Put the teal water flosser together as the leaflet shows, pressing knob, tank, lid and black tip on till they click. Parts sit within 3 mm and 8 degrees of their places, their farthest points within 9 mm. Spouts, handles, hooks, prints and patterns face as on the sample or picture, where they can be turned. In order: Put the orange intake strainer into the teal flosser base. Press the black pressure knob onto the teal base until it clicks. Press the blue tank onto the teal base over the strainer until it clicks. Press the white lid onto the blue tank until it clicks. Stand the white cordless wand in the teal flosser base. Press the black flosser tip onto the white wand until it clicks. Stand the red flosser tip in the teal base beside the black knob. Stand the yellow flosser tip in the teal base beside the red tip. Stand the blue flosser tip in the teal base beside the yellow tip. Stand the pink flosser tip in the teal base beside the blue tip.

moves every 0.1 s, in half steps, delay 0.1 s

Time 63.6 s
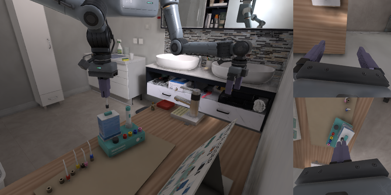C523 R462562400500600499403500522003e395465387 L614577450500600500576500565094e553529516

R533486539500466500500
R533488539500464500500e552506477
R533488539500464500500e558500475
R533486539500464500500e562500477
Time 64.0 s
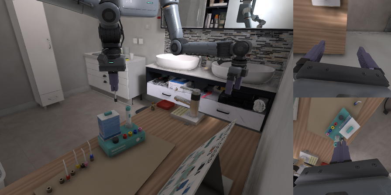C523 R471559410500600499400500492003e409469381 L614578450500600500576500565094e553529516

R533488541502464500500e564498479
R529492537502466500500e566494483
R525500530500466500500e562492485
R520516522500464500500e550494489
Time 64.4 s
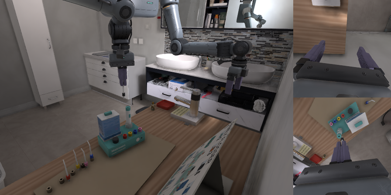C523 R477557417500600500405500468003e419468377 L614577450500600500576500565094e553529516

R512530514500466500500e536500495
R504538506500472500500e518510500
R502538502500478500500
R500524500500488500500
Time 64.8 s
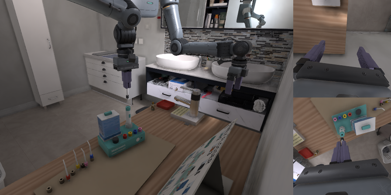C523 R480563420500600500418500443003e428469376 L614577450500600500576500565094e553530516

hold
hold
R500500500
R500502500500498500500
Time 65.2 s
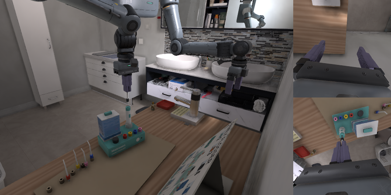C523 R480565420500600500420500441003e428470376 L614577450500600500576500565094e553530516

R500508500
R500512500500498500500
R500510502
R500504500500498500500
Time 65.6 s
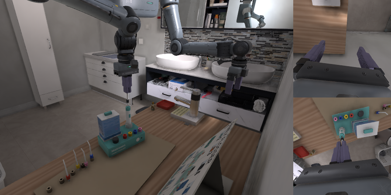C523 R480567420500600500421500439003e428471376 L614577450500600500576500565094e553530516

hold
hold
R500504500
R500508502
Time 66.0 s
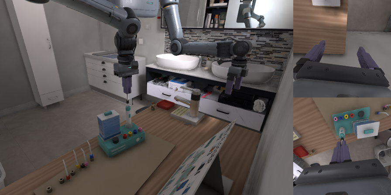C523 R480568420500600500421500439003e428471376 L614577450500600500576500565094e553530516

R500510502
R500510500
R500514500
R500518500
